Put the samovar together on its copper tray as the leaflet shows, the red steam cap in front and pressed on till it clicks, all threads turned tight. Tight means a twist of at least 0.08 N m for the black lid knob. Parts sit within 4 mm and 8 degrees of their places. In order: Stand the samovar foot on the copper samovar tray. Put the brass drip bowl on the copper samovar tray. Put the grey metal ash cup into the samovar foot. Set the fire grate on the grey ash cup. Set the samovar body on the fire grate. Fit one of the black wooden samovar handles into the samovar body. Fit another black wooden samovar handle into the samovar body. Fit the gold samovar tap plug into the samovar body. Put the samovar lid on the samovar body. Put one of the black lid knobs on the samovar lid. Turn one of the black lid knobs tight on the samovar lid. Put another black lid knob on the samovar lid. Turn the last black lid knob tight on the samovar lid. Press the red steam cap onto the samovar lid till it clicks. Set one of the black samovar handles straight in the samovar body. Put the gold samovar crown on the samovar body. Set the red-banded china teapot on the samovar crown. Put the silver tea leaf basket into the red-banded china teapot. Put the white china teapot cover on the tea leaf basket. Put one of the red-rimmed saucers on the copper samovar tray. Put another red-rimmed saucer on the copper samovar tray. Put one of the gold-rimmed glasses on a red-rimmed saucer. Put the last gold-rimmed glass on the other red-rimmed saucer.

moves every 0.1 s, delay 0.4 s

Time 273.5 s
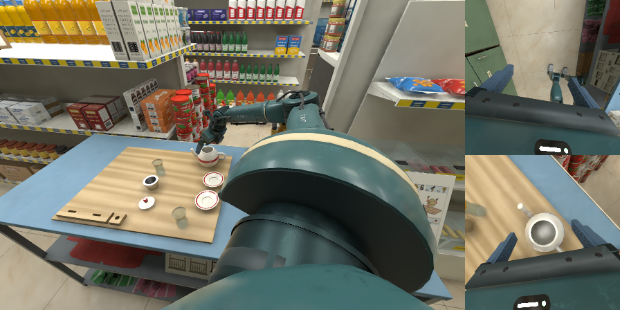C538 R471622420461587531562500578110e544549356 L363566195500600500546500589110e413506140 E437538

R500518500
R500518500
R500517500e491504502
R500512500
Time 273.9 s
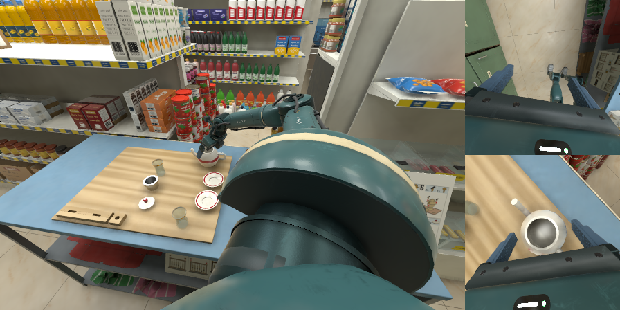C538 R471630420461587531562500578110e542551357 L363566195500600500546500589110e413506140 E437538

R499506500
R500504500
hold
hold
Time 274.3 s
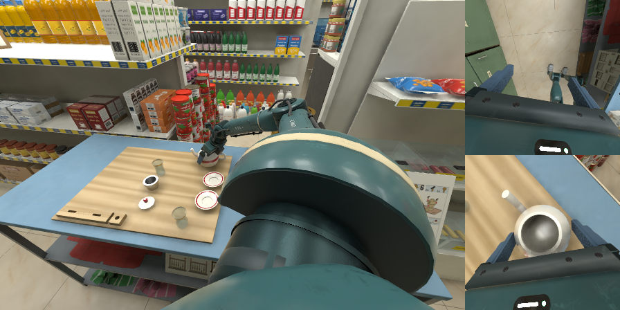C538 R471638420461587531562500578110e539554357 L363566195500600500546500589110e413506140 E437538

R500499500500500500486
hold
hold
hold
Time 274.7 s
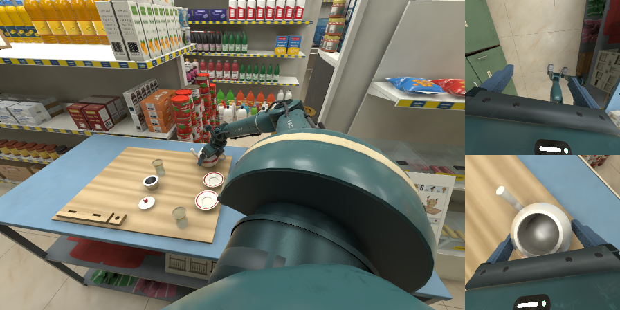C538 R471640420461587531563500578110e538554357 L363567195500600500546500589110e413506140 E437538

R500499500
R500494500
R500487500
R501475500
R503465499
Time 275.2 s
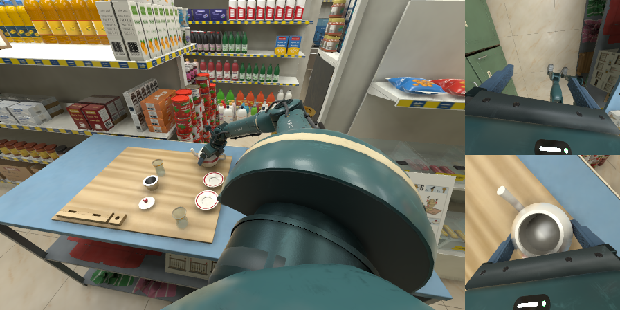C538 R471639420461587531562500578106e538554357 L363567195500600500546500589110e413506140 E437538

R507455498
R512450496
R518449494
R524450492
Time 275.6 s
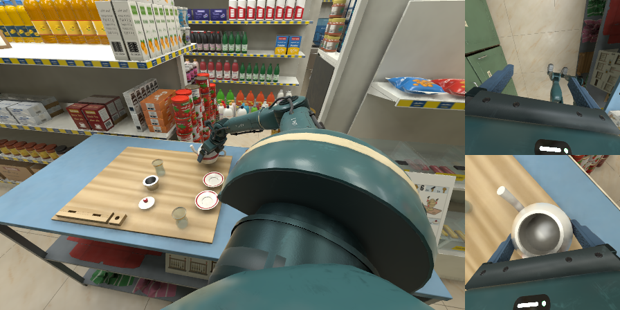C538 R471633420462587531563500578106e540552357 L363567195500600500546500589110e413506140 E437538

R530455490
R535458489
R540462488
R542466487e535490475
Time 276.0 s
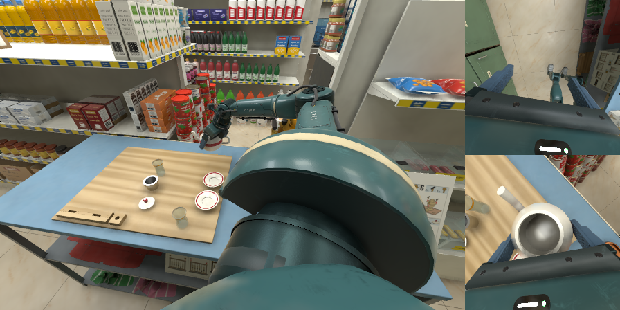C538 R477612418461587531563500578106e550545354 L363567195500600500546500589110e413506140 E437538

R544469487e533495474
R546470488
R547470491
R548470493
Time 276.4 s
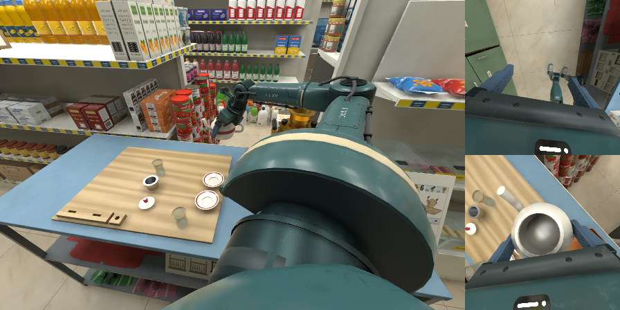C538 R492595413461587531563500578106e565539346 L363567195500600500546500589110e413506140 E437538

R547470496
R547470499500501500500
R548470501e512501484
R548470503
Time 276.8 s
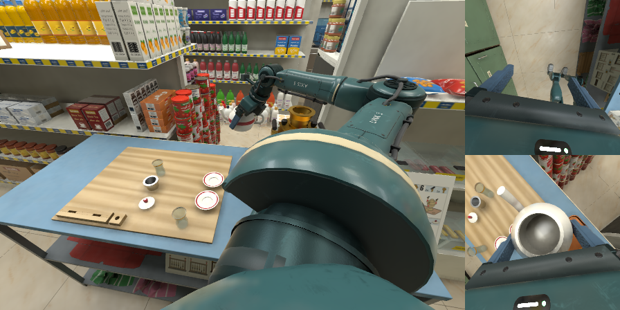C538 R511583409461587531562500578106e578536335 L363567195500600500546500589110e413506140 E437538

R547471506
R547472508
R548474509
R548478509
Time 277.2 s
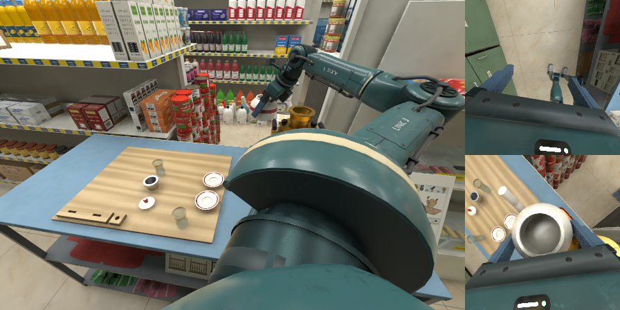C538 R531570408461587531563500578105e585535326 L363567195500600500546500589110e413506140 E437538

R549487510
R545498509
R533512507
R518520504
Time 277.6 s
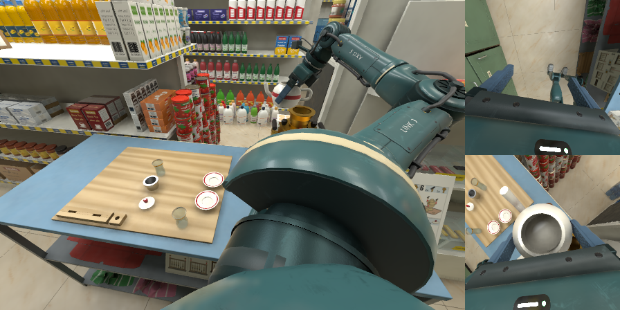C538 R551559412461587531563500578105e586534324 L363567195500600500546500589110e413506140 E437538

R507519502
R502513500
hold
R500501500
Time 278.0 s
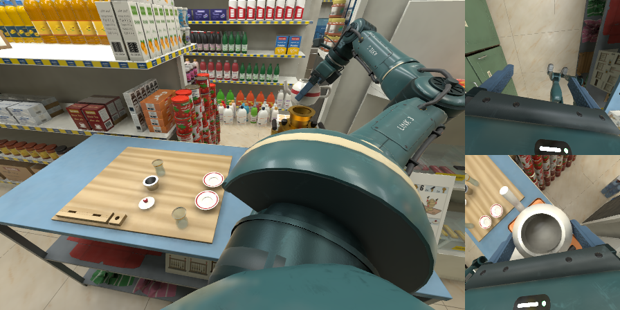C538 R567560415461587531563500578105e585533326 L363567195500600500546500589110e413506140 E437538

hold
hold
R500499499
hold
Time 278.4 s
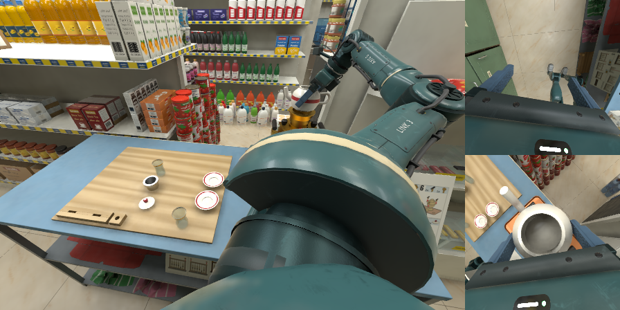C538 R568565415462587532563500578105e585535325 L363567195500600500546500589110e413506140 E437538

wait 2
R500500500
R500500501501500499500
R500501501502500499500e501505499
R500501500503500499500
R500501500503500499500
R500500500503500498500
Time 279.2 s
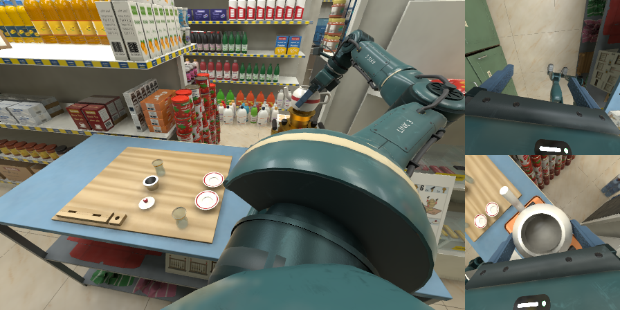C538 R568565415462587532563500578105e585535325 L363567195500600500546500589110e413506140 E437538

R500501499
R500503499
R500504500
R500504500
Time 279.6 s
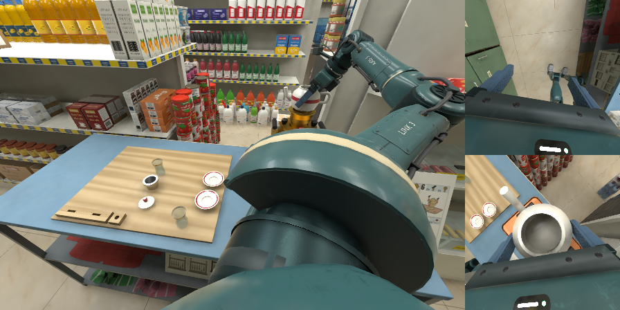C538 R568565415463586535563496577105e586536324 L363566195500600500546500589110e413506140 E437538

R500503500
R500502499
R500502499
R500502500
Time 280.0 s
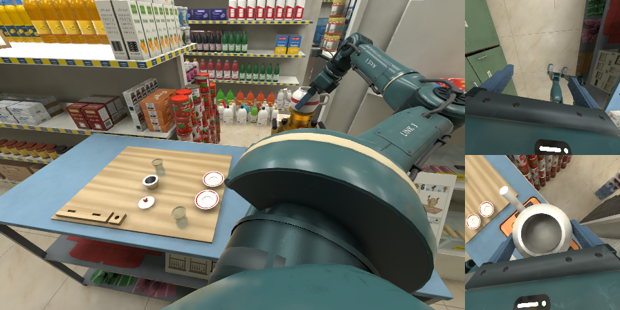C538 R568567415464586536563494577105e587536323 L363566195500600500546500589110e413506140 E437538

R500502500500500500500
R500499500
hold
hold
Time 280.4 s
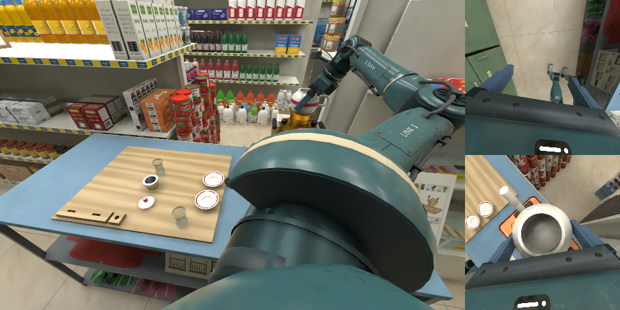C538 R568568415464586536563494577105e587537322 L363566195500600500546500589110e413506140 E437538

hold
hold
hold
R500500500
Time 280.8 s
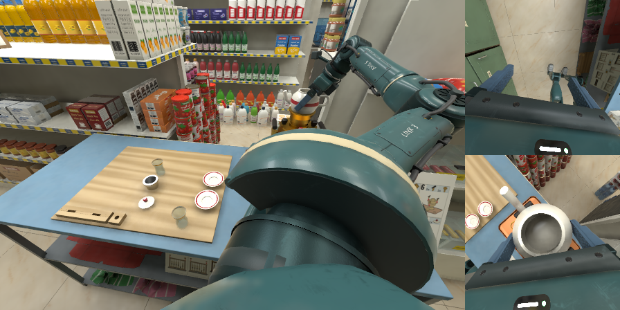C538 R568568415464586536563494577105e587537322 L363566195500600500546500589110e413506140 E437538

R500501500500500500510
hold
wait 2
R500499500
R500496500
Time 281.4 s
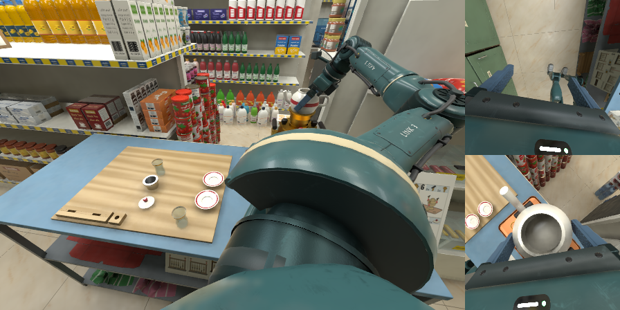C538 R568568416464586536563494577110e587537323 L363566195500600500546500589110e414506140 E437538

R499491500
R499483500
R500475500
R500467500
R498462500500500500464
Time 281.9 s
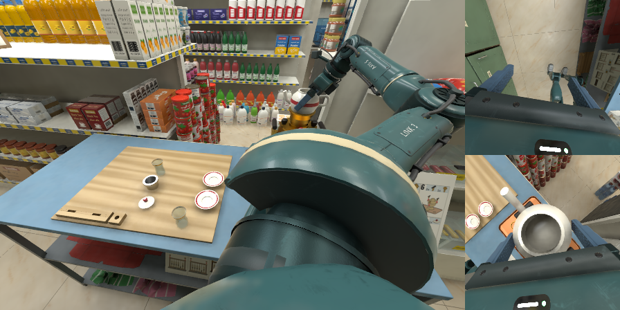C538 R568567416464586536563494577110e587537323 L363566195500600500546500589110e413506140 E437538

R491460500500501500500
R481463499499502499500
R462480498499502499500
R446498498499502499500e497499503
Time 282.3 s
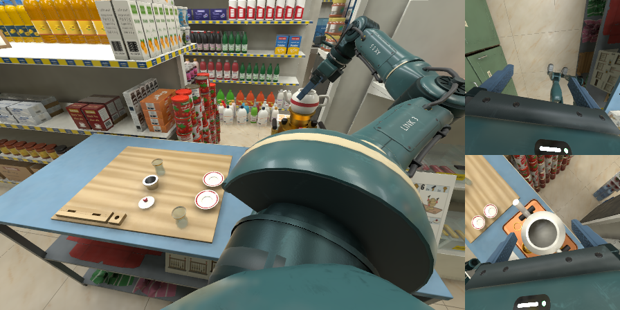C538 R568555416464586536563494577110e586532324 L363566195500600500546500589110e413506140 E437538

R441514498499502499500e498505504
R442523498498503500500
R443528497498503500500
R442529497498502500500
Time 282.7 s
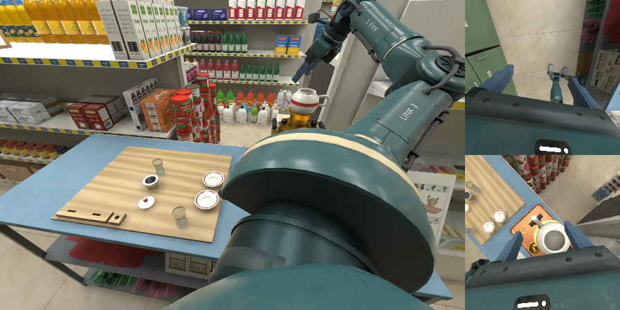C538 R560543415466587536565494576083e582525327 L363566195500600500546500589110e413506140 E437538

R444529497499502499500
R444530496499502499500
R444530494498502500500
R444529492498503500500e480512522
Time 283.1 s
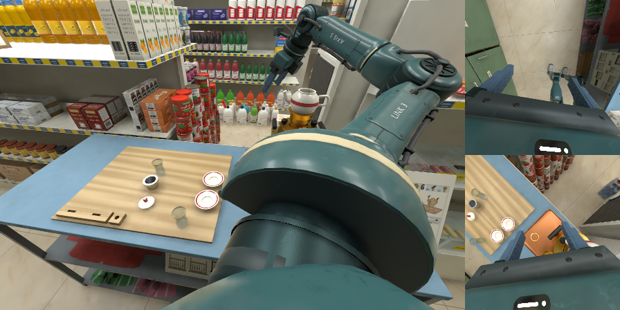C538 R535552414469588535568495574074e580527330 L363566195500600500546500589110e413506140 E437538

R444529491499503500500
R444529489499502499500
R445529486498502499500
R445528484498503500500
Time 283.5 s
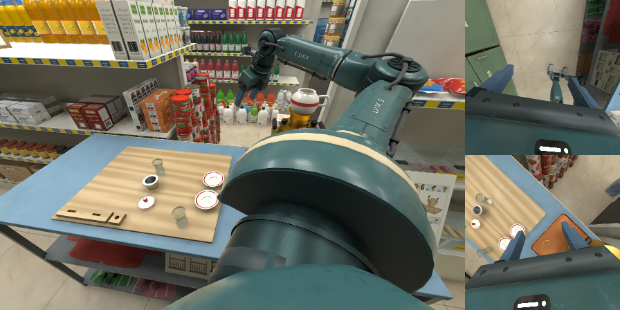C538 R508566412471590534570496571074e574528337 L363566195500600500546500589110e413506140 E437538

R446527483499503500500
R445528481499502500500
R446527480498502499500
R446527479498503499500
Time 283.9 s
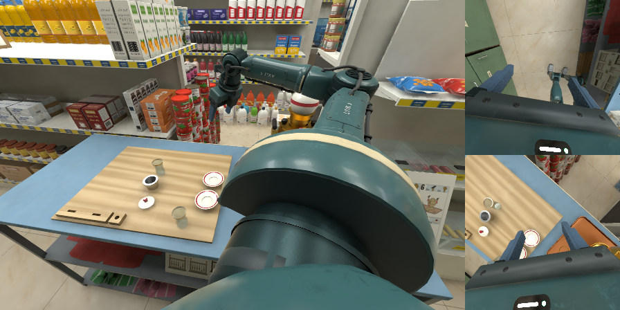C538 R485578407473591532573497569074e563534347 L363566195500600500546500589110e414506140 E437538

R447526478499503500500
R447527477499502500500
R447527478498502500500
R448528479498503500500
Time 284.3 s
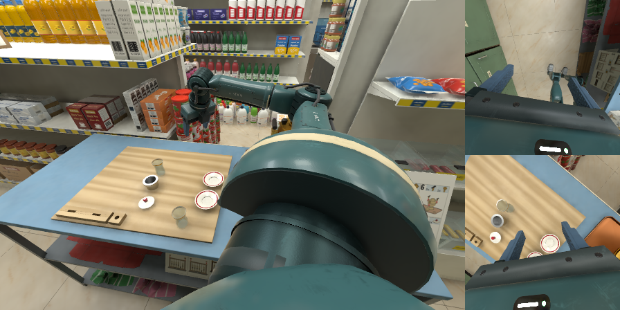C538 R462590399476592531575498566074e548546355 L363566195500600500546500589110e413506140 E437538

R449532478499503499500
R453536480499502499500
R458540482499502500500e459516490
R465542485499502500500e466516488
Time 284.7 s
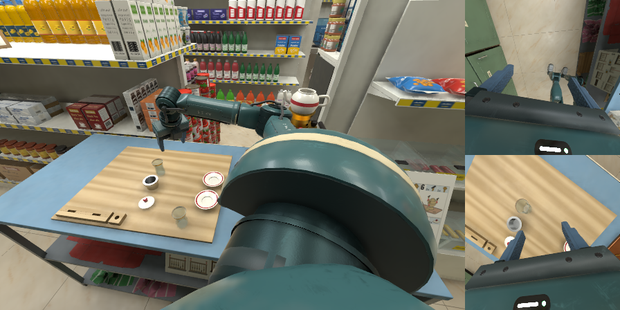C538 R439601390477593530578499563074e528557358 L363566195500600500546500589110e413506140 E437538

R476539490499502500500
R486535494
R495525498499501500500
R499516499
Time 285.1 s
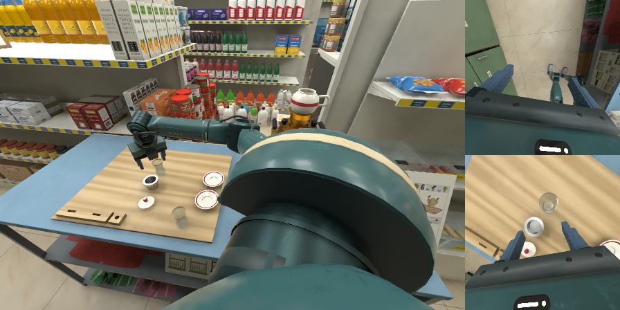C538 R420617382480594529580499560074e507566355 L363566195500600500546500589110e414506140 E437538

R500508500
hold
hold
hold
